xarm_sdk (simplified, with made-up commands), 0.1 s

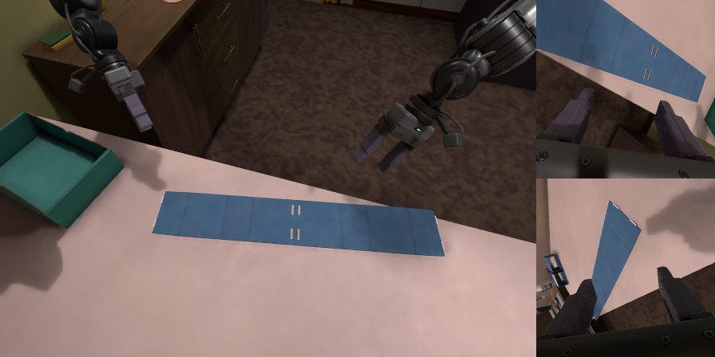R 414 -378 148, 57 45 -69, -52 -45 -72, 74. L 473 153 138, 34 -50 -80, 12 -82 56, 74. Base. Camera 856 -46 641, -53 -5 -84, -8 100 0
right.set_servo_cartesian([413.9, -378.1, 147.7, -133.6, -1.6, -50.5])
right.set_gripper_position(669)
left.set_servo_cartesian([473.2, 153.3, 137.5, 145.0, -12.7, 17.1])
left.set_gripper_position(669)
base.move(0.0, 0.0, 0.0)

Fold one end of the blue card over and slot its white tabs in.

right.set_servo_cartesian([421.7, -367.0, 145.8, -135.5, 12.1, -67.5])
left.set_servo_cartesian([478.3, 168.1, 133.7, 143.6, -1.2, 37.6])
base.move(0.0, 0.1, 0.0)
